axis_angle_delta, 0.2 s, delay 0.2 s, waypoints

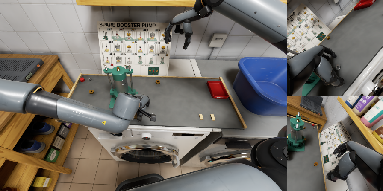R 583 -256 276, 0 -1 -100, 81 58 -1, 67, tips 16 5 124, 27 88 125, 6 89 125, -13 41 67. L 429 -77 27, -1 -1 -100, -87 50 0, 50, tips 17 -2 123, 28 -93 124, 6 -44 75, -13 -40 67. Base. Head -12 52. Camera 124 -16 543, 61 -13 -78, -21 -98 0

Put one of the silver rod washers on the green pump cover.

right position: 0.0 0.0 0.0; rotation: -0.81 -0.21 -0.55 0.3; gripper: 6.8; thumb: 0.0 0.0 0.0; index: 0.0 0.0 0.0; middle: 0.0 0.0 0.0; ring: 0.0 0.0 0.0
left position: -0.1 0.1 -1.1; rotation: 0.22 0.15 0.96 0.6; gripper: 2.4; thumb: 0.0 -1.8 -1.5; index: -0.2 1.9 -1.6; middle: 0.0 0.0 0.1; ring: 0.0 0.0 0.0
base: 0.0 0.0 0.0
